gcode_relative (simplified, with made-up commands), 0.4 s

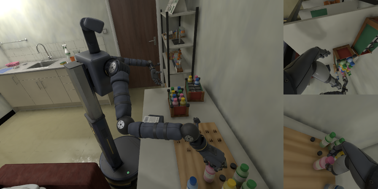R 94 -813 936, 0 0 -100, 41 -91 0, 21, tips 15 29 124, 23 65 126, 7 66 125, -10 40 61, -21 40 55. L 575 -93 972, -28 -96 7, 9 5 99, 96, tips 15 12 123, 21 -106 124, 4 -106 125, -13 -107 122, -28 -104 102. Base. Camera -310 -907 1572, 51 67 -54, 73 -67 -13

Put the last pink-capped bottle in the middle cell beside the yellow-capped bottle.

T1 G91 G1 X45.6 Y24.1 Z28.9 A0.1 B0.0 C1.1 S6.1
T1 M100 (thumb) 0.1 3.4 -1.1
T1 M100 (index) -0.2 -1.1 -0.6
T1 M100 (middle) -0.8 -1.6 -0.5
T1 M100 (ring) 0.1 0.9 -2.4
T1 M100 (little) -0.7 1.1 -2.7
